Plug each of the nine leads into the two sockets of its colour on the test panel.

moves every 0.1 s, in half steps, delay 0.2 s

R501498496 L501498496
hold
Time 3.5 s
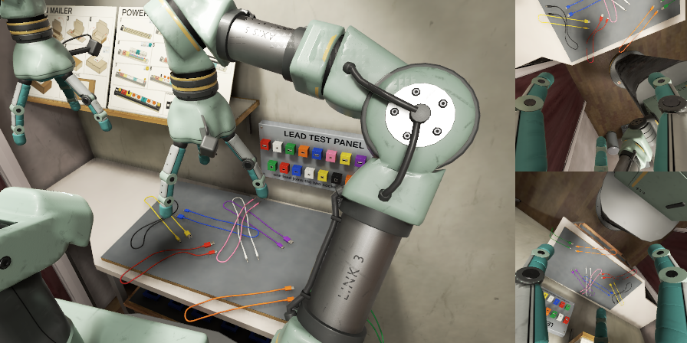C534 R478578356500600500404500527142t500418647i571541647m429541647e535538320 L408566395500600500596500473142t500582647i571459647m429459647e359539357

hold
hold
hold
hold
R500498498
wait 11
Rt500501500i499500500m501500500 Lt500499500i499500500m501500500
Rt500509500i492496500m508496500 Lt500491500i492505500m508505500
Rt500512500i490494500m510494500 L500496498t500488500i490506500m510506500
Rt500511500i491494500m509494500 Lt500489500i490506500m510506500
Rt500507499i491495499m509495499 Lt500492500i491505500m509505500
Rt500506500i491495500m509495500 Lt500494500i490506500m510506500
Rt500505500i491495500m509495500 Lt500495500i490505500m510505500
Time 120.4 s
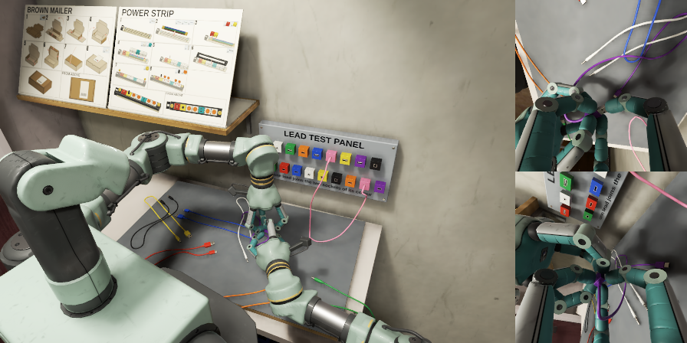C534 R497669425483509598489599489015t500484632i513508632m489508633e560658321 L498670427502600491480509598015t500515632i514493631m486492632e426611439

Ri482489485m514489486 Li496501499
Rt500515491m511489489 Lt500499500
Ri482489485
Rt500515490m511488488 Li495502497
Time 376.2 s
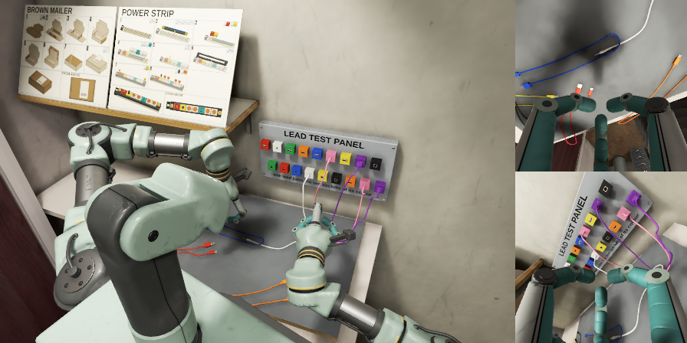C534 R534651415523506597499600494021t500482633i516509632m484510633e574660322 L469663430499600500593500464018t500517632i515492633m485492632e401594420

R565504404493476503500e592430369
R549500429495482503500
R528500459
hold
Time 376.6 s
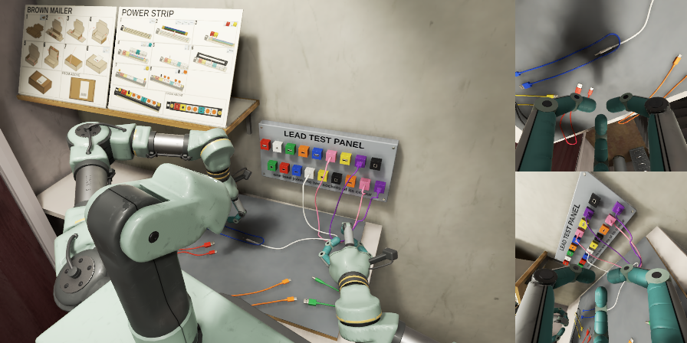C534 R545652399510511599500599489021t500482633i516509632m484510633e595650298 L469663430499600500593500464018t500517632i515492633m485492632e400594420

hold
hold
hold
hold
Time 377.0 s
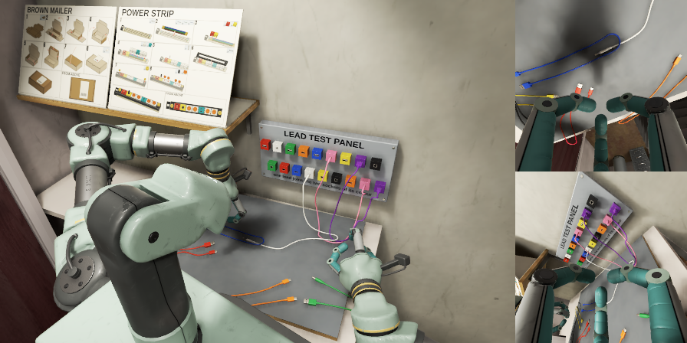C534 R548653394505512599499599488021t500482633i516509632m484510633e599646291 L469663430499600500593500464018t500517632i515492633m485492632e400594420

hold
B499504500
B496515502
R497496497 B492530505
B488543507
R483494504 B485552508
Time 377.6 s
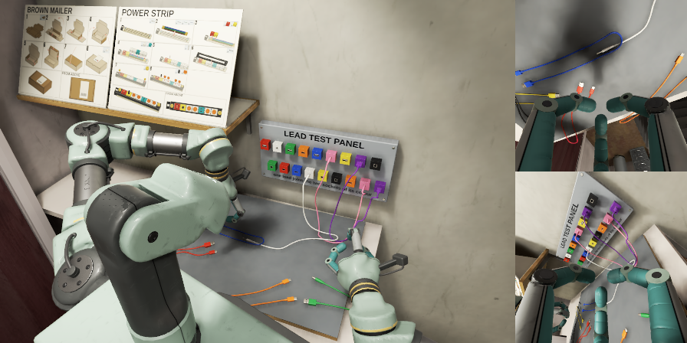C534 R546653395505512599499599488021t500482633i516509632m484510633e597646292 L467663430499600500594501465018t500517632i515492633m485492632e398594421

B484554509
B486549508
R507500496500500500500 B489538506
B494523504
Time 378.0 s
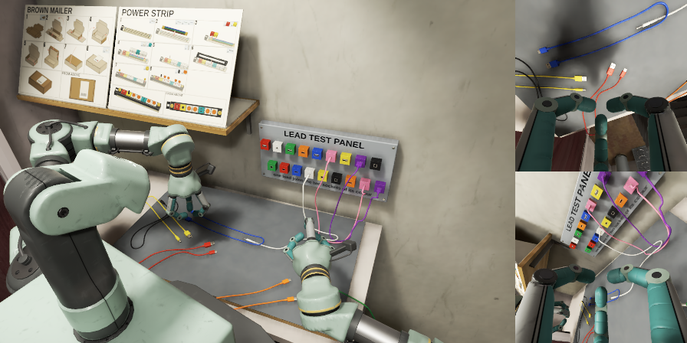C534 R520652406502512599500599488021t500482633i516509632m484510633e577647302 L440663439500600500594500467018t500517632i515492633m485492632e375594427

hold
hold
hold
hold
